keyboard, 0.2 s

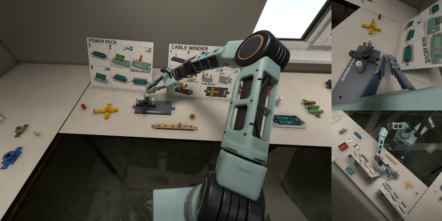R -93 547 632, -79 61 9, -26 -47 85, 13. Base. Camera 1428, 0 76 65, 100 0 0

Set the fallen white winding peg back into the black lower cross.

> a3 f2 s10 k11 e5 j9 x13
